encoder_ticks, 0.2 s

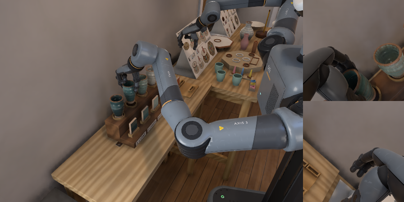R joints 60 135 -66 118 -87 48 -154, 435 -478 217, -1 -16 -99, 95 -31 4, 59, tips 17 9 124, 27 85 125, 6 85 125, -13 41 67. L joints 73 26 -53 88 51 -76 40, 651 -79 191, 1 -1 -100, -88 48 -2, 46, tips 17 -14 124, 26 -76 125, 6 -78 125, -13 -42 57. Torso joints 596. Camera 387 708 723, 17 -78 -60, -98 -20 -2
2732,3585,1301,3390,1061,2590,301,59,17,9,124,27,85,125,6,85,125,-13,41,67,2874,2346,1447,3045,2625,1178,2506,46,17,-14,124,26,-76,125,6,-78,125,-13,-42,57,596

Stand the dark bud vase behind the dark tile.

2732,3585,1301,3390,1061,2590,300,59,17,9,124,27,85,125,6,85,125,-13,41,66,2864,2351,1440,3060,2608,1185,2514,31,18,-32,121,25,-67,123,6,-68,123,-13,-42,57,596
